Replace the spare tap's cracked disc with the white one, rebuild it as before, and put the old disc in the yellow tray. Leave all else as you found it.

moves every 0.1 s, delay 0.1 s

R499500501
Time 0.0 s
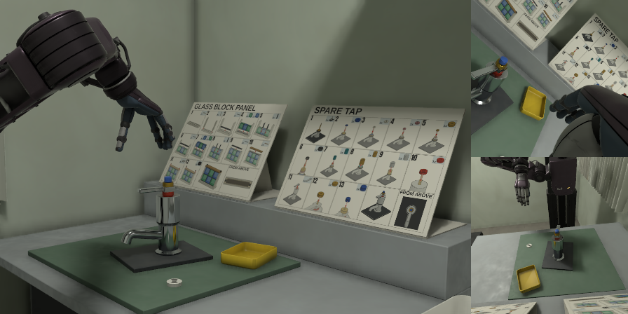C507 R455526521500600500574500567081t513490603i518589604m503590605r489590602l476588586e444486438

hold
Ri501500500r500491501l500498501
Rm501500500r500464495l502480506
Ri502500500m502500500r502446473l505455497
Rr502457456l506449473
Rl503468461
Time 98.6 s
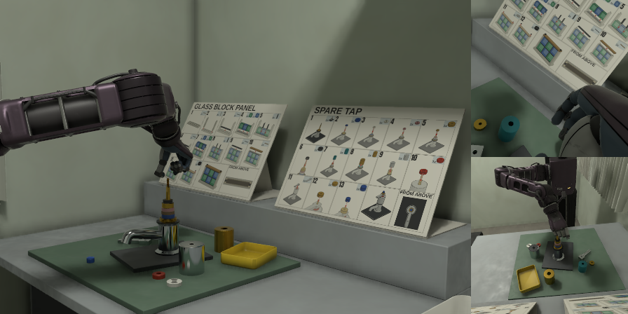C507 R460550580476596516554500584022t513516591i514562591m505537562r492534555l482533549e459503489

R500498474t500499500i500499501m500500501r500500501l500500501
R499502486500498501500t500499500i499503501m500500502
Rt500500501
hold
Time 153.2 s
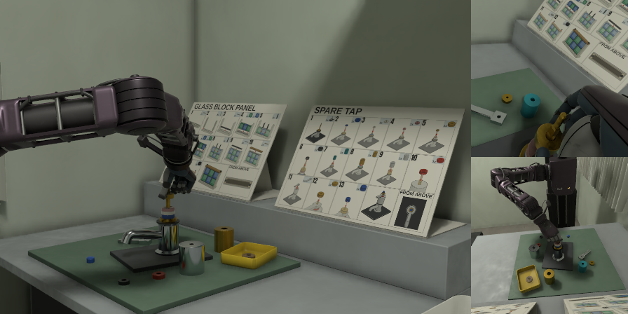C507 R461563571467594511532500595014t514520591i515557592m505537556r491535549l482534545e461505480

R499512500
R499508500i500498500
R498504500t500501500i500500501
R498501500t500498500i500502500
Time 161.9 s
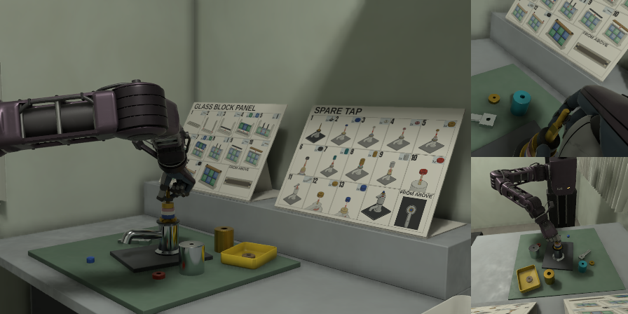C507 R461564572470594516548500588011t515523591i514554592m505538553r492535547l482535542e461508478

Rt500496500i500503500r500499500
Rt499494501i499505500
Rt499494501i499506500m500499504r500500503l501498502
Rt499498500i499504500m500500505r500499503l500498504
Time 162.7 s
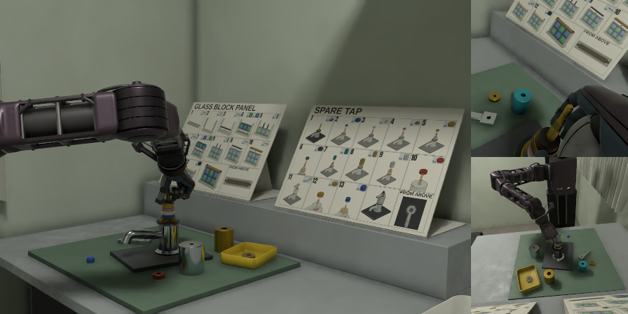C507 R461565572470594516548500588020t514517591i514561592m505537559r492534553l482533547e461508479

R498472500m500500502
R498465500e497483496
R499463500
R499468501
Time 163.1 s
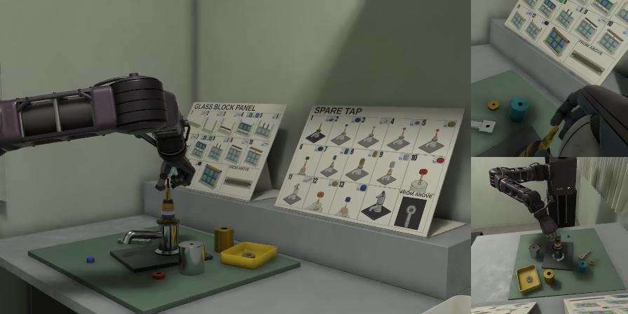C507 R461555571470594516548500588019t514518590i514561592m505537562r492534555l482533550e460504477

R498479500
hold
hold
R499500501
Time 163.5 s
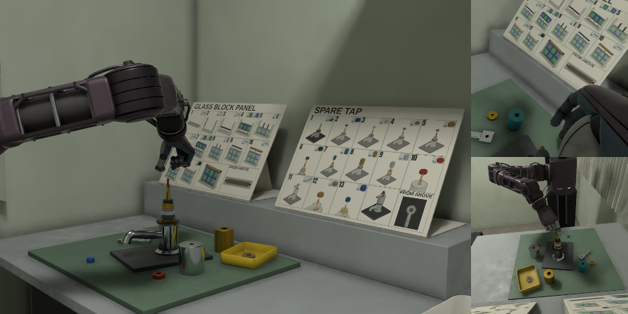C507 R461546571470594516548500588019t514518590i514561592m505537562r492534555l482533550e460500477

hold
hold
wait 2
R498499499
hold
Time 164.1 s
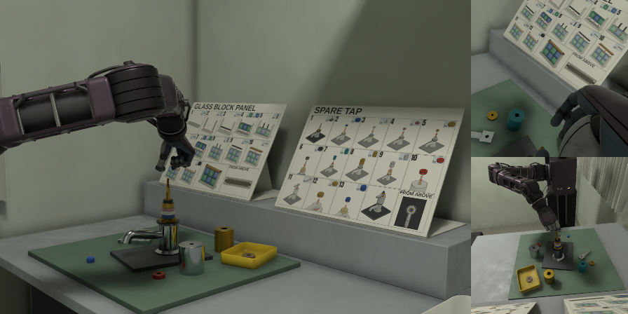C507 R461546572470594516548500588019t514518590i514561592m505537562r492534555l482533550e460500477

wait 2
Rt500499501i500500501m500500501
Rt500495507i500506508m499500510
Rt500485513i501517513m499512529
Rt499477511i504523510m499537539
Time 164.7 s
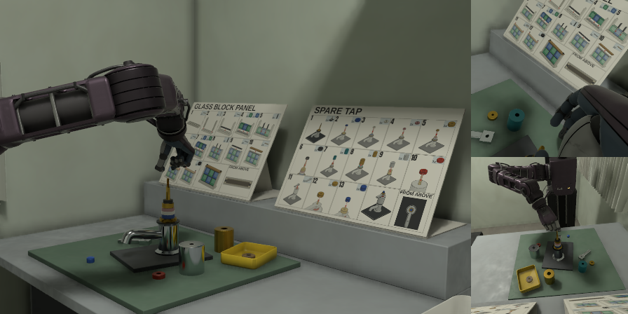C507 R461546571470594516548500588021t514517592i513563595m505536565r492534555l482533550e460500477

Rt499477506i506519504m501549531
Rt499485501i502510500m501539514
Ri503504499m501522502
Ri502501500
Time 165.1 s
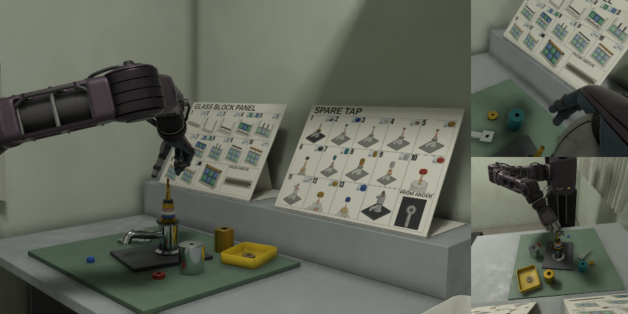C507 R461546571470594516548500588081t513491604i518588604m505581606r492534555l482533550e460500477

hold
R498501501t499507501i501497500m500496499
R498506504499504497500t499516502i500488501m500489500
R497513509497509495500t500515501m500488500
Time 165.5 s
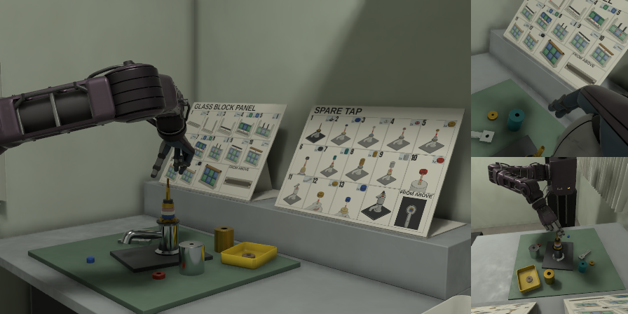C507 R461546572470594516548500588081t513491604i520587605m505588605r492534555l482533550e460500477

R496515515495513493500t500512500i500492499m500488500
R496514520494514492500t500502500i500493499m500495500
R497513523494514492500t500503500i500497500m500495500e491489537
R497513523494515493500i500501500m500499500
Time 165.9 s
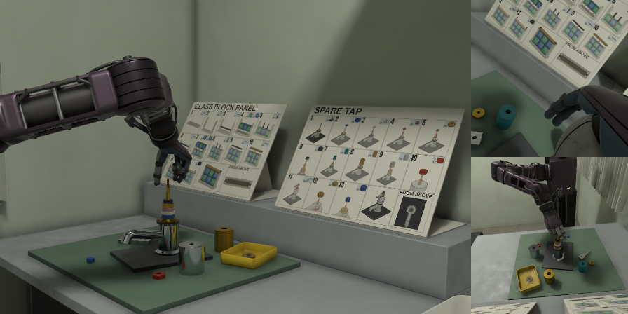C507 R460552577481597514561500579055t513507605i520574605m505574605r492534555l482533550e458497486

R497513524493515493500t500507500i500501500m500498500
R496513524493515493500t500501500i500498500m500498500
R496513524493515493500t500502500i500498500
R496513524492514494500t500498500i500498500
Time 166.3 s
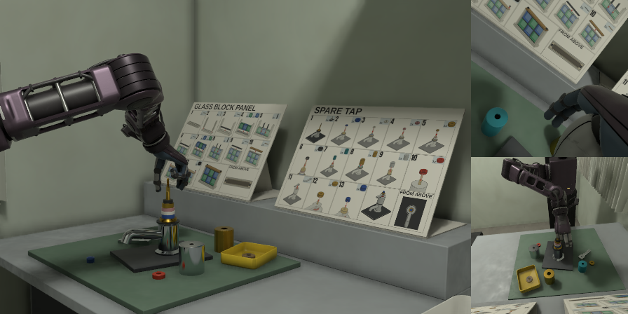C507 R460558587493599507577501564050t513510605i520573606m505572605r492534555l482533550e453495503

R496516527494510496500i500498500
R497521529e486526534
R497529530e487532530
R498534528500500499500e485534527
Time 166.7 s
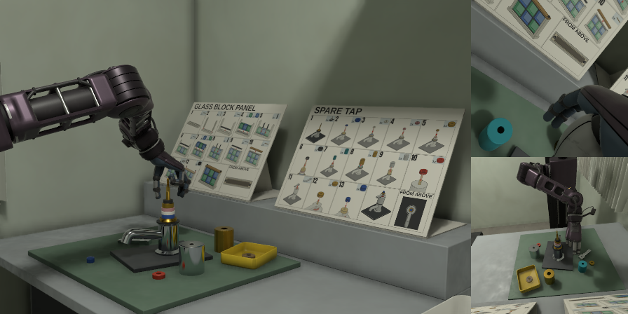C507 R459565598499600500585501552050t513509605i520570606m505571605r492534555l482533550e445501520

R497531519e487527521
R498524510501500499500
R499513503
hold
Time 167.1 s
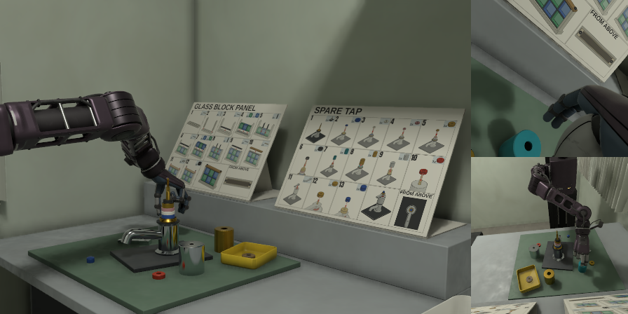C507 R459578606500600500585500552050t513509605i520570606m505571605r492534555l482533550e440513529

hold
hold
R499507500
R499515499
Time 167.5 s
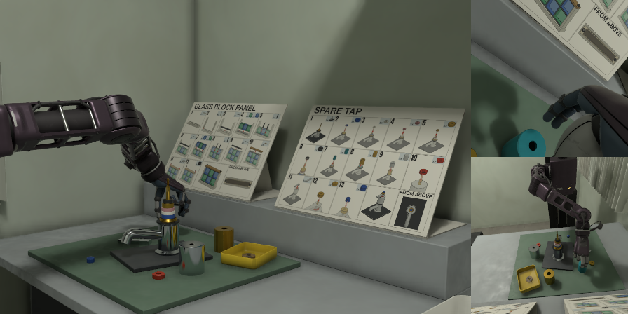C507 R459579606500600500585500552050t513509605i520570606m505571605r492534555l482533550e440513529

R499518499
R500516500t500504500i500496500m500495500
R499511500
Ri500496500m500495500
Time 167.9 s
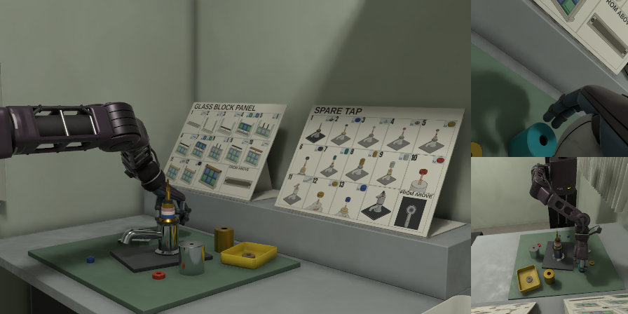C507 R459586606500600500585500552048t513509605i520569606m505570605r492534555l482533550e440518529

R499500500t500504500i500495500m500495500
R499500500i500495500m500495500
Rt500504500i500494500m500495500
Rt500500499i500499500m500495500
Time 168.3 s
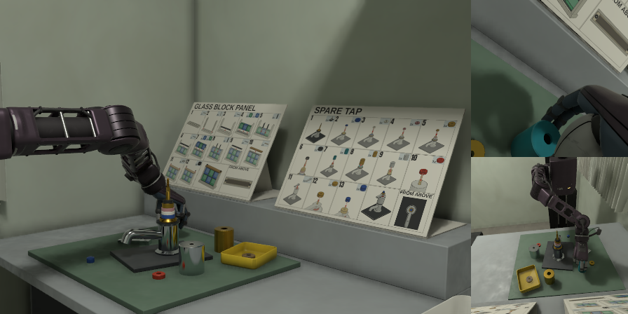C507 R459587606500600500585500552038t513514605i520564606m505563605r492534555l482533550e439519530

Rt500505499i500498499m500499499
Rt501511498i500496499m500497499r499500499l500500499
Rt501517497i499493499m500495498r500500497l500500498
Rt501516497i499492499m500493498
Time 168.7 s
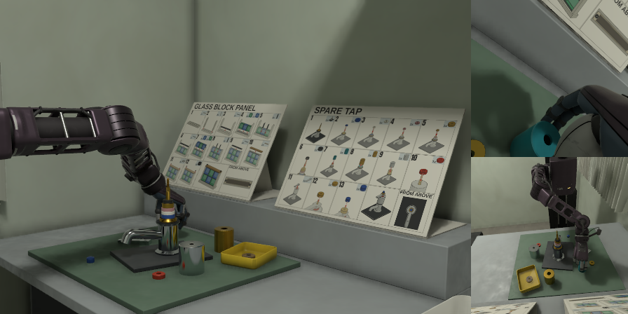C507 R459587606500600500585500552036t513514604i520562605m505562605r492534555l482533549e439519530

Rt501516497i499491498m500492498l501500498
Rr500500498l501500498
Rr500500498
Rr500500498l500500498
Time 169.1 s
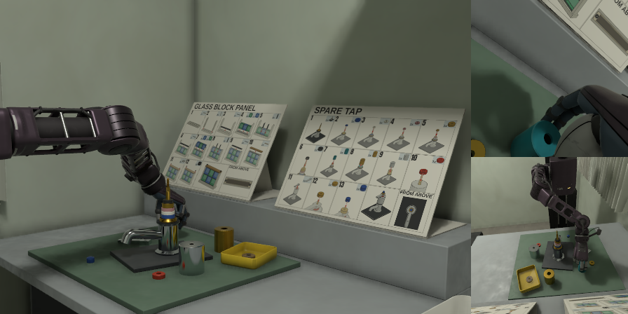C507 R459587606500600500585500552034t513515604i520562605m505561605r492534552l483533547e439519530

R499498500
R499495500r499500498l500500498
R499485499
R499474498
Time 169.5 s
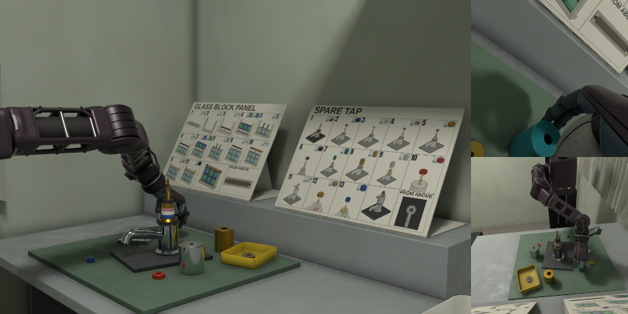C507 R459586606500600500585500552034t513515604i520562605m505561605r492534549l482533545e439519530

R499461495e505472493
R499453492r500501499l500501499
R499449487
R500449483
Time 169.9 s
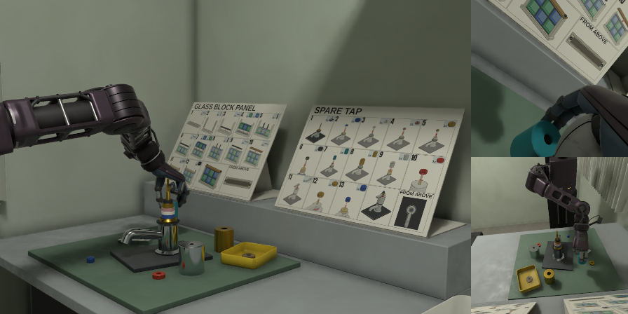C507 R459569604500600500585499552034t513515604i520562605m505561605r492534548l482534544e442508526

R501450479
R501452475e508468474
R501456471e507468470
R500459467e507471466
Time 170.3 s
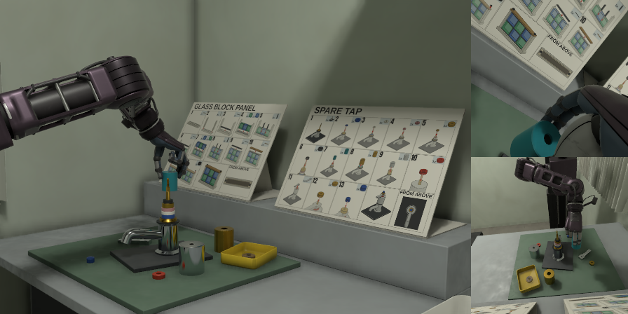C507 R460549594500600501585499552034t513515604i520562605m505561605r492534548l482534543e446495516

R501464462e505470462
R502470459e504473460
R501481461e505482462
R501494468e506493470
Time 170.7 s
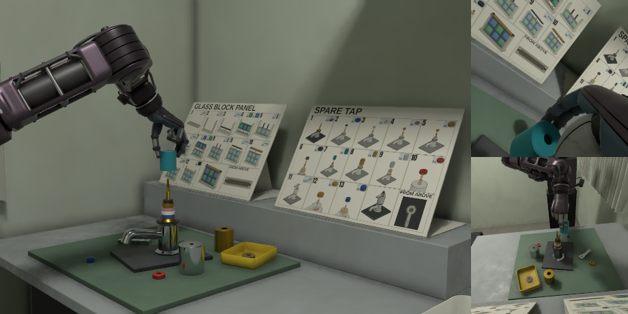C507 R461535578500600501585499552034t513515604i520562605m505561605r492534548l482534543e448483500

R500506480
R499512491
R499510498
hold
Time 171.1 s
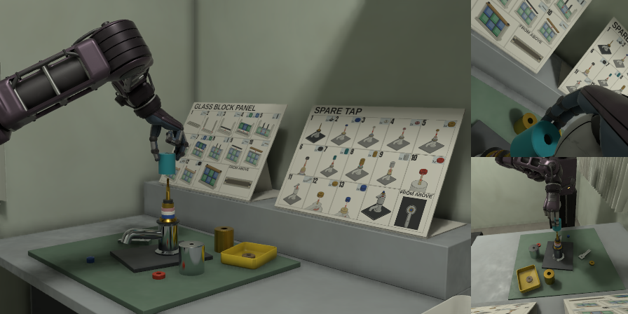C507 R461537571500600500585500552034t513515604i520562605m505561605r492534548l482534543e451482492

hold
hold
R499501500
R499504501
R499510501
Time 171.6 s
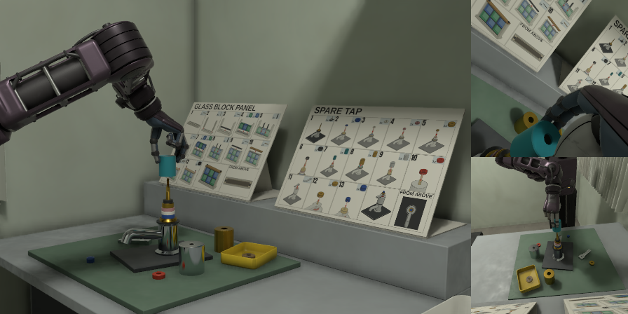C507 R461538571500600500585500552034t513515604i520562605m505561605r492534548l482534543e451482492

R499515501
R499519500
R499520500
R498521500
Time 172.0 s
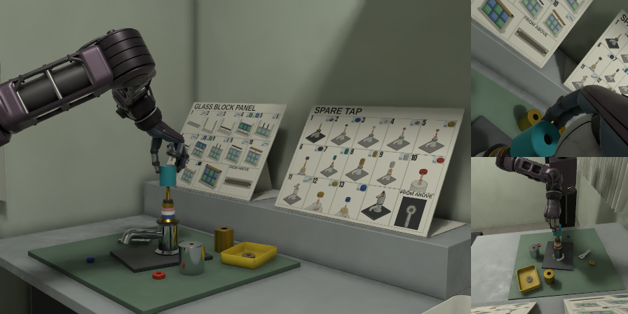C507 R462545571500600500585500552034t513515604i520562605m505561605r492534548l482534543e452485493

R498520500
R498520500e502507504
R499520500
R499521500
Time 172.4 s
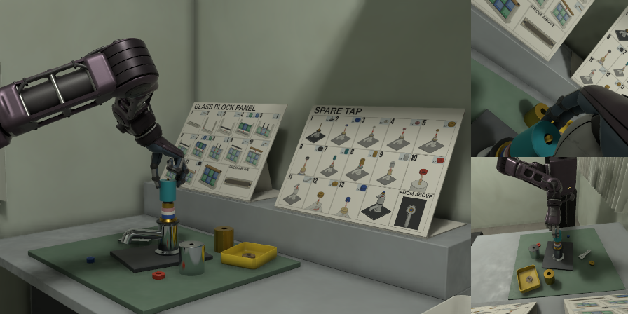C507 R462554571500600500585500552034t513515604i520562605m505561605r492534548l482534543e454489494

R499520500
R498517500
R498512500t501512498i499494499m500494498r500501500l500501500
R498507500t500504500i500498500m500498500
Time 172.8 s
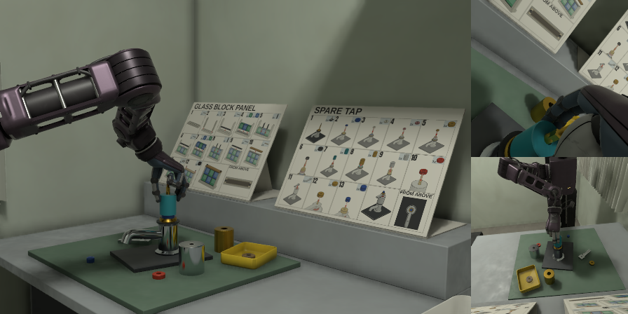C507 R462562571500600500585500552034t513515604i520562605m505561605r492534548l482534543e455493496

R499503500t500499500i500501500m500501500r500499500l500499500
Rt500497500i500503500m500503500r500499500l500499500
Rt500495500i500505500m500505500
Rt500494500i500506500m500508500r500500503l501499502
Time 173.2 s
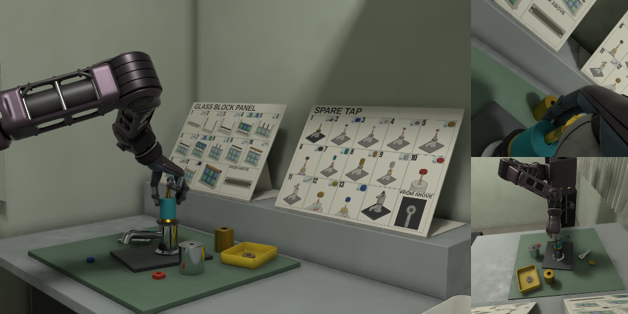C507 R462563571500600500585500552039t513512604i520564605m505563605r492534548l482534543e455495496

Rt500497500m500506500r500499503l501499504
Rm500503500r500500506
R498494500t500501500r500500504
R498484500l500500501
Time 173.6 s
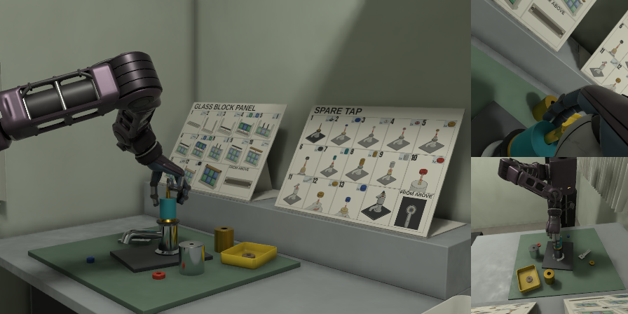C507 R462563571500600500585500552049t512509605i520569605m505570605r492533552l482533547e455495496

R498473500r500500502l500500501e495484495
R499465500l500500501e494480494
R503462502t500495500i500505500m500505500l500500501e494482494
R510466505l500500502e496488496
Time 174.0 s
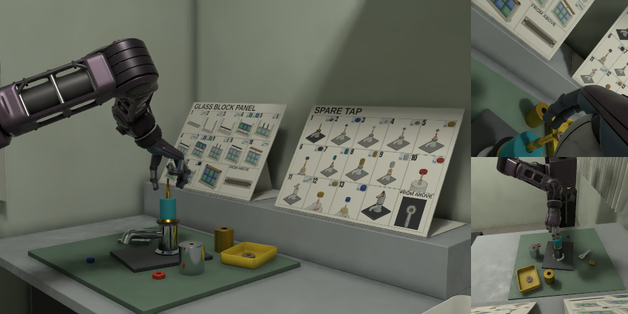C507 R462552571500600500585500552048t512509605i520569605m505570605r492533555l482533548e454489494

R522477509e498496501
R537490514e500506509
R546504518e502516515
R546518518e504525520
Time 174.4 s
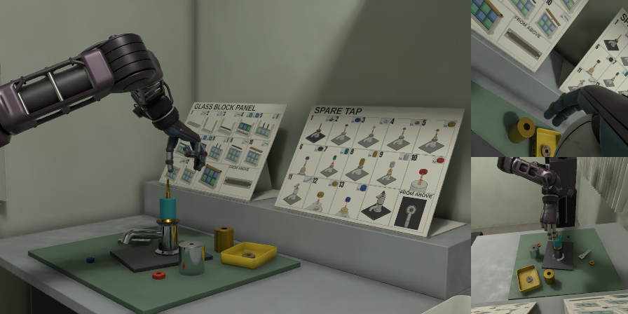C507 R473544576500600500585500552058t512505605i520574605m505574605r492533555l482533550e452487495

R541530516e504529521
R535541513e503533521
R527548510e502535521
R518552507500500499500e500534518
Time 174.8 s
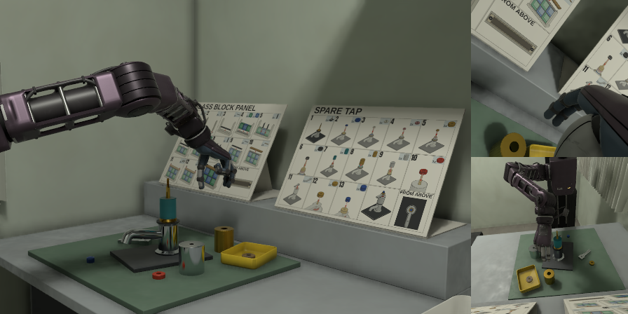C507 R490557582499600500585501552058t512504605i520574605m505574605r492533555l482533550e454498504

R510548505
R504538502
R500524500
R499511500
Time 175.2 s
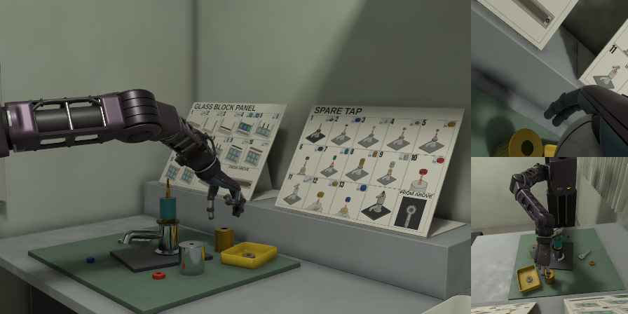C507 R495575584500600500585500552058t512504605i520574605m505574605r492533555l482533550e453511510

hold
hold
hold
R498507500
R498514500
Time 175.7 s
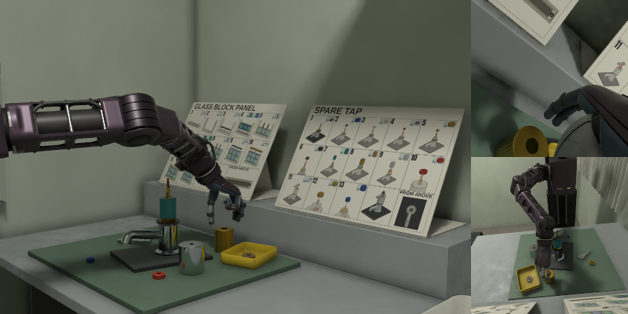C507 R495577584500600500585500552058t512504605i520574605m505574605r492533555l482533550e453513510

R498517500
R499516500t500505500i500495500m500495500
R499510500
R498504501t500505500i500495500m500495500
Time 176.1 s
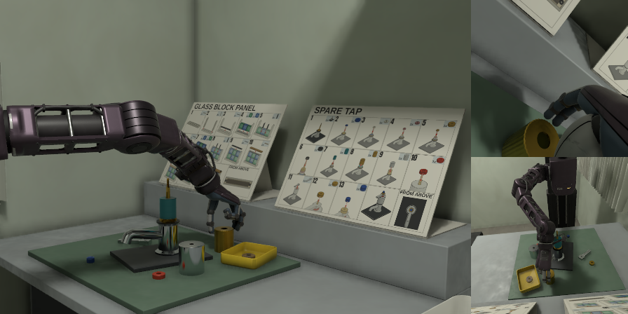C507 R495583584500600500585500552056t512505605i520573605m505573605r492533555l482533550e453517511

Rt500504500i500495500m500495500
R499500500t500504500i500495500m500495500
Rt500504500i500495500m500495500
Rt500503500i499498500m500498500
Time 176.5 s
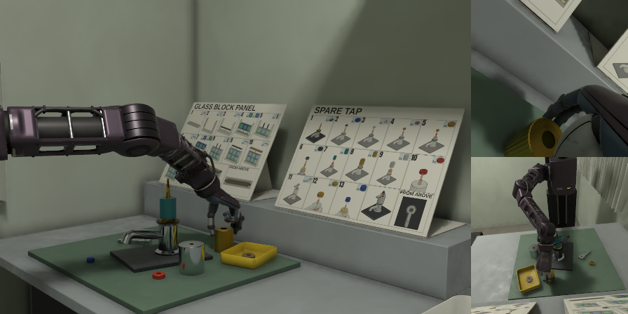C507 R495585584500600500585500552045t512510605i520567605m505567606r492533555l482533550e453518511

Rt501512499i499495500m500495499r500501499l500500499
R498498500t501520497i499492499m500492498r500500497l501500498
R498495500t502522496i499490498m500491497
R498485500500498500500t501523496i499488498m500489497r500500498l501501498
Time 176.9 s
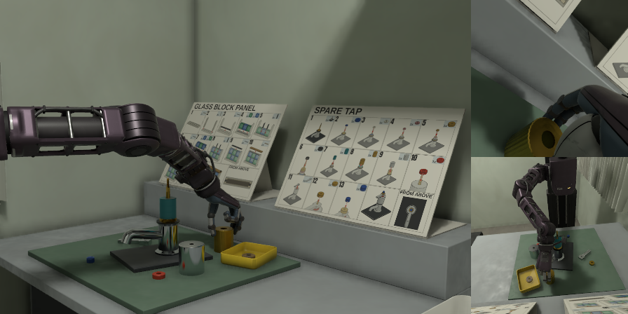C507 R494584584500600500585500552043t513512605i520566606m505566606r492534553l482533549e453518511

R498473499500494500500m500488497r500500498l501500498
R495460498500489500500t501522495m500489497r500500498l500500498e505476486
R492452497500486500500r500500498l500500498e505472482
R487448496500484500500e504470479
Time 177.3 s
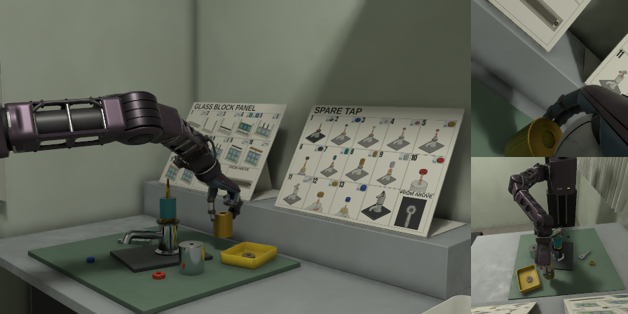C507 R494572583500600500579500561042t512512605i520566605m505566605r492533551l483533546e454512508

R483449494500483500500r500500498l500500498
R478449493500482500500
R474452491500482500500
R470455489500483500500t502522496r500501499l500501499
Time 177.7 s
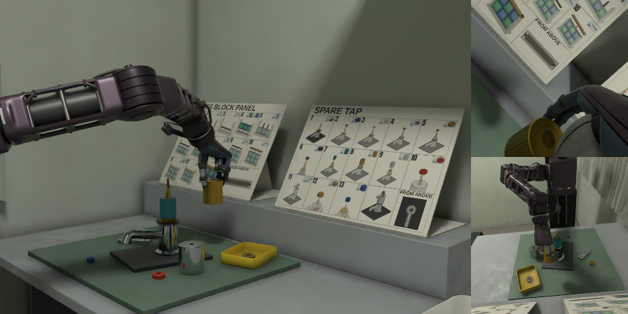C507 R486551581500600500562500579042t512512604i520566605m505566605r492533549l482533544e456500498

R467458488500483500500
R462463487499483500500e498482478
R459469486499483501500e498484478
R462482487500488501500r499501499l500501499e499489481
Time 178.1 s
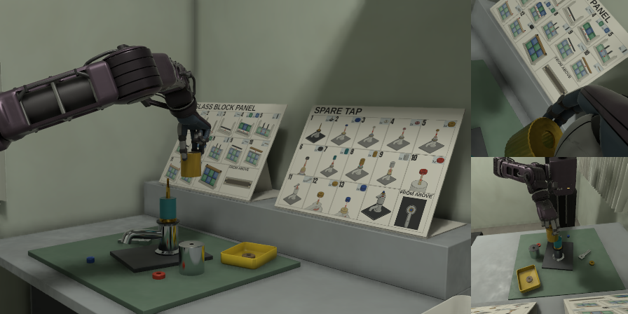C507 R472535575501600500540500591042t512512604i520566605m505566605r492534548l482534543e456492488

R468494489500493501500
R479507493
R489512497
R496510499
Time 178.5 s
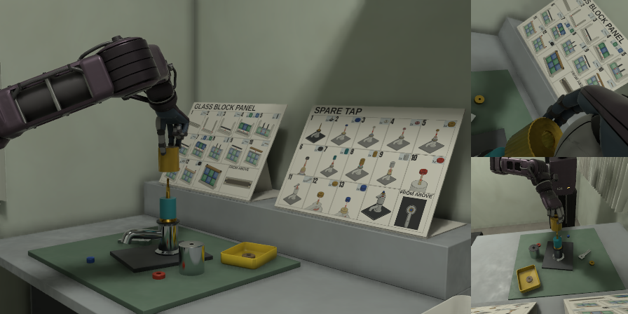C507 R462534571500600500532500595042t512512604i520566605m505566605r491535547l482535543e456489482

hold
hold
hold
R498501501
R498503501
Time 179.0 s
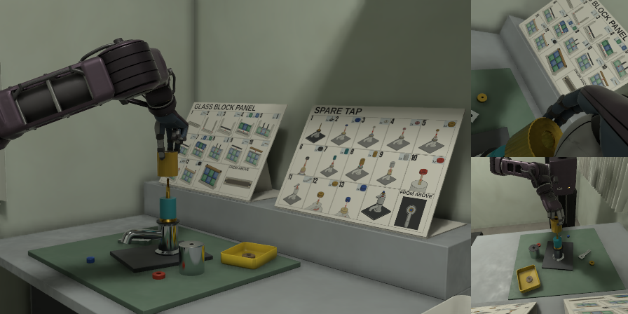C507 R461535571500600500532500595042t512512604i520566605m505566605r491535547l482535543e456490482

R498508500
R499514500
R499518500
R499519500
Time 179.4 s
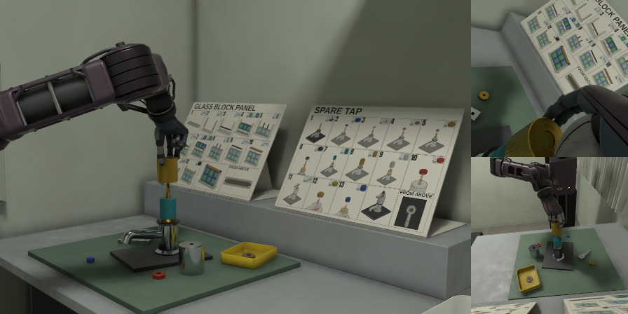C507 R461540571500600500532500595042t512512604i520566605m505566605r491535547l482535543e457492482

R498520500
R498520500e501505502
R498520500
R499519500
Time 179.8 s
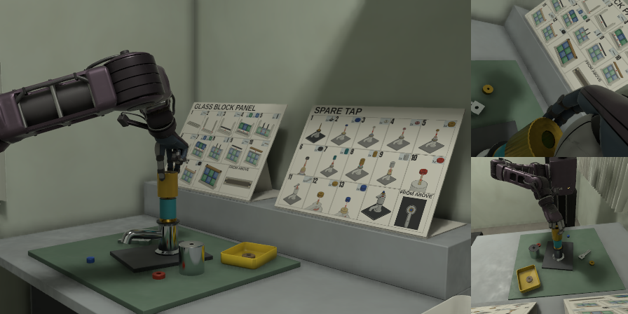C507 R461549571500600500532500595042t512512604i520566605m505566605r491535547l482535543e458495482

R499520500
R499520500
R498518500
R498514500
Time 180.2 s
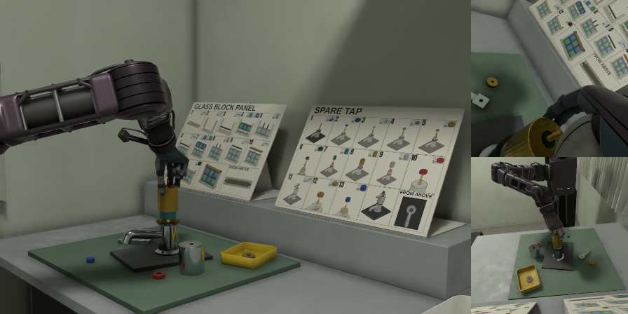C507 R461557571500600500532500595042t512512604i520566605m505566605r491535547l482535543e459499483

R498509500
R499506500
R499503500
hold
